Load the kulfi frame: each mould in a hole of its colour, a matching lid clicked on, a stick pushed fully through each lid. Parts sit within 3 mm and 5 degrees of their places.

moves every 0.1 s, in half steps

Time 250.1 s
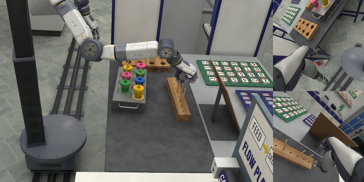C534 R573689549508600501600492506007t518531607i518563608m506544574r490540566l479539559e465656554 L439703687472596510409471528096t515512623i521394624m504394625r487393622l472396602e386671756

R502512499
hold
R500502500
hold
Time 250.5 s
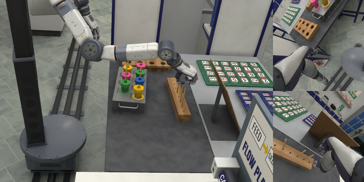C534 R573690549508600501599492506007t518531607i518563608m506544574r490540566l479539559e465656555 L439702687472596510409471528096t515512623i521394624m504394625r487393622l472396602e386671756

hold
hold
hold
R502510506
R505518509500502500500
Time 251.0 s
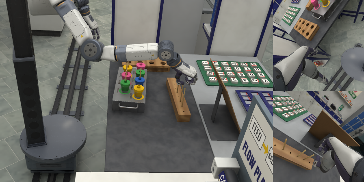C534 R573691549508600501600492505007t518531607i518563608m506544574r490540566l479539559e465656555 L439702687472596510409471528096t515512623i521394624m504394625r487393622l472396602e386671756

R504522507
R503520503
hold
R498506501
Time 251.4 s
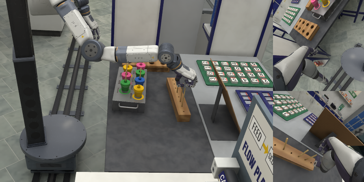C534 R574695550508600501600492505007t518531607i518563608m506544574r490540566l479539559e465657556 L439702687472596510409471528096t515512623i521394624m504394625r487393622l472396602e386671756

hold
hold
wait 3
R502512499
R502524499499500502500
